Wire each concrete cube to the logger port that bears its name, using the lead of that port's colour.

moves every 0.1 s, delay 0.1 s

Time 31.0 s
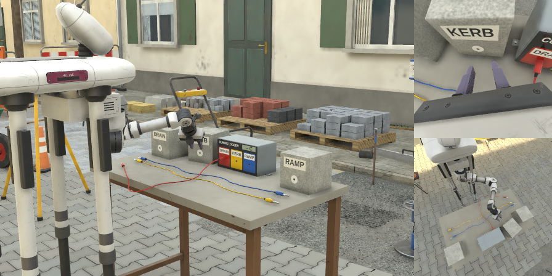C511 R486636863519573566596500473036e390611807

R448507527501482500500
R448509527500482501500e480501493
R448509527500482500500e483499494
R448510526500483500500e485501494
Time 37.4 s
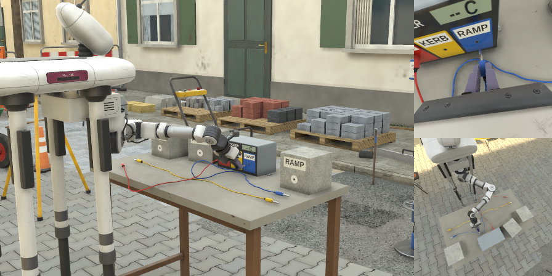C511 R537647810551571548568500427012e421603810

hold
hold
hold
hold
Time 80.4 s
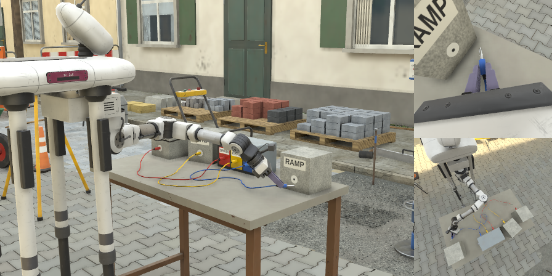C511 R575649747570571498497500400012e458600797

R501496499500481500500e518497488
R501497500500481500500
R501497501500481500500
R501498501500481500500
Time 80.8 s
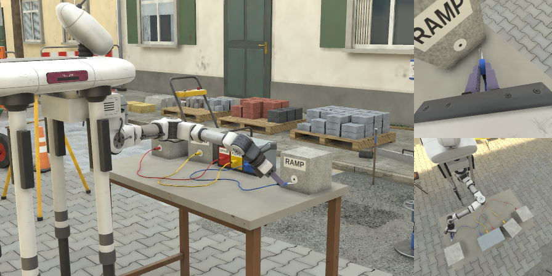C511 R575647747568571517524500403012e465599793

R501499501500481500500
R501500502500481500500
R502500503500481500500
R502500504500482500500
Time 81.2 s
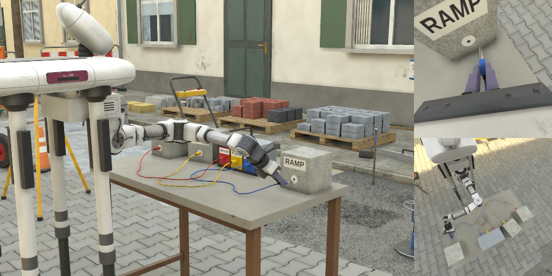C511 R575646747561571534549500413012e472600787

R503500505500483500500
R503501505501488500500
R503501504501493500500
R502501503500497500500
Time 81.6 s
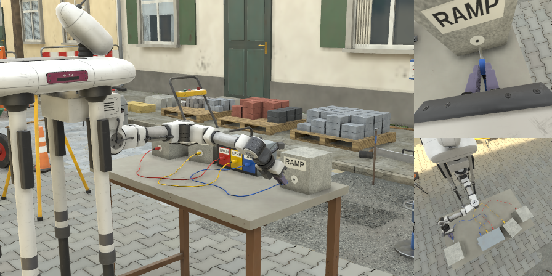C511 R576647749552571547567500426012e478600781

hold
hold
hold
R503500503500501500500
R505500505500502500500
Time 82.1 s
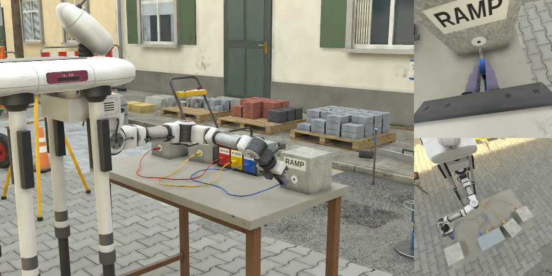C511 R577647750551571549569500428012e479600780

R507500507
R507499506
R507499506
R506500505
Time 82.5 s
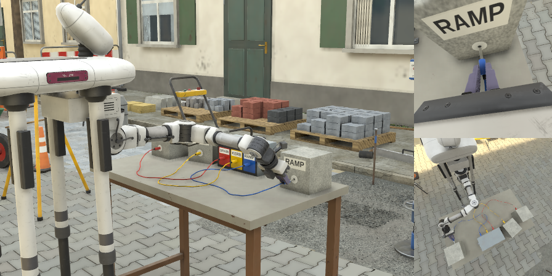C511 R579647752551571548568500427012e479600780

R504500504
hold
hold
hold
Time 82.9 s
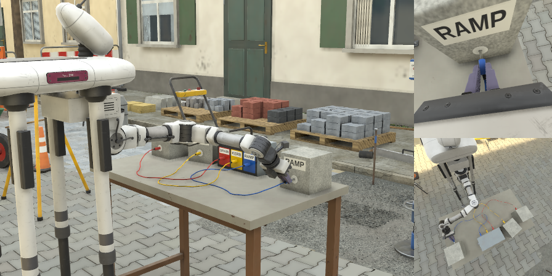C511 R581647754551571548568500427012e479600780

R504500503
R507500506
R509500508
R510500509500501500500
R510500509
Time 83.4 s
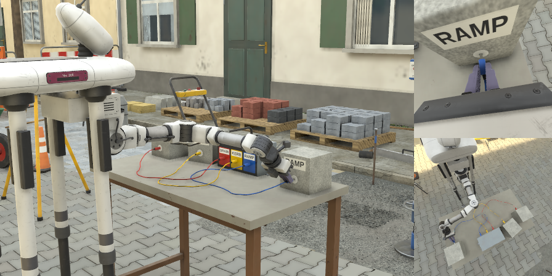C511 R583647755551571548568500427012e479600779

R510500509
R509501508
R507500506
R507500506
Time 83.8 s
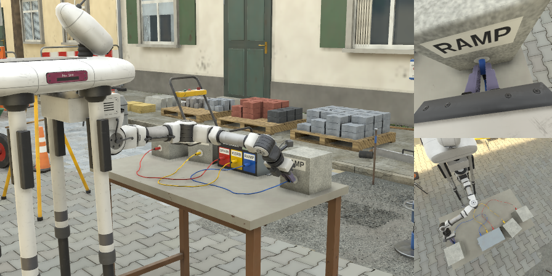C511 R585647757550572547568500427012e480600779

hold
hold
R503500503
R499500500
R499500499
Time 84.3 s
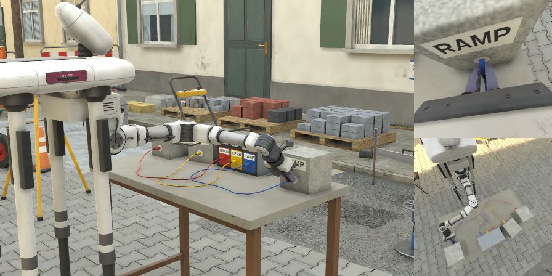C511 R585647757550572547568501427012e480600779

R499500499
hold
hold
R499500499500500500524
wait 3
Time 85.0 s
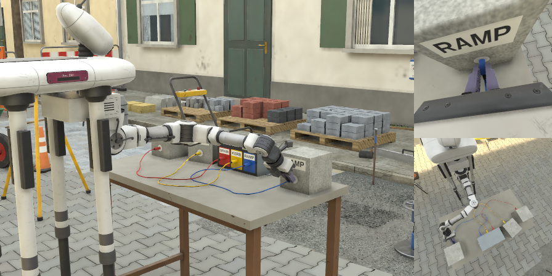C511 R585647757551571548568500426012e480600779

R499500499
hold
hold
hold
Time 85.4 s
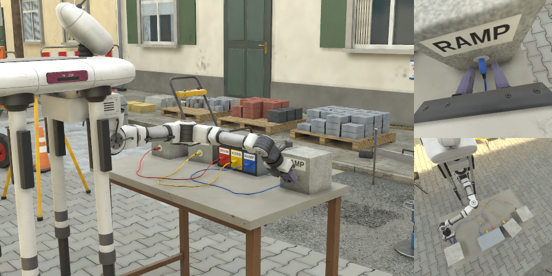C511 R585647757551571547568500426036e480600779

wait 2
R497494498
R494486495
R488473489
R483464484
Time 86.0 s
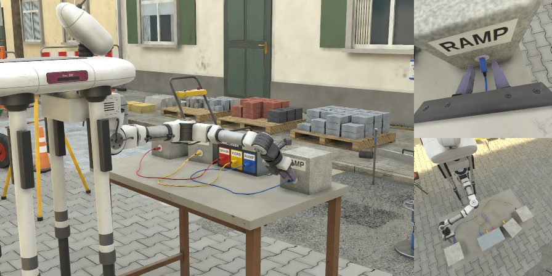C511 R583643756551571547568500426036e479599780

R478458479
R475457477
R473460475
R474466476
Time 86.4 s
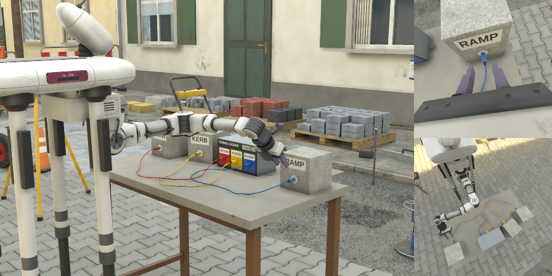C511 R574626747552571547568500426036e478591781

R480475481
R487485487
R494493494
R498498498
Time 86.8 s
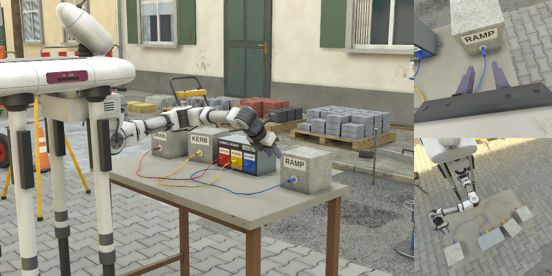C511 R566617740552571547568500426036e478585781

hold
hold
hold
hold
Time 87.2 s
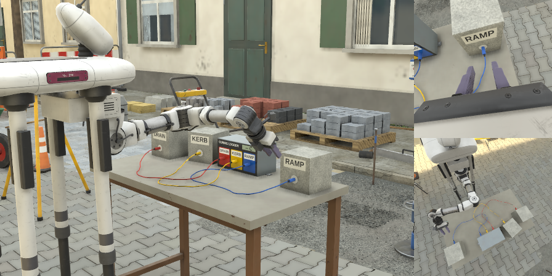C511 R566617740551571547568500426036e478585781

hold
hold
hold
hold
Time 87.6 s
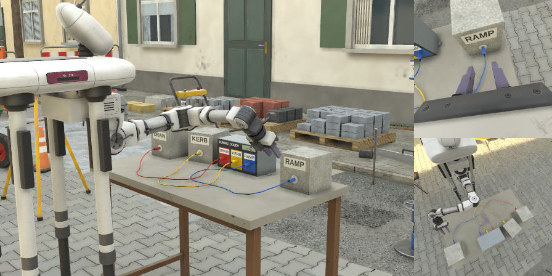C511 R566617740551571547568500426036e478585781

done
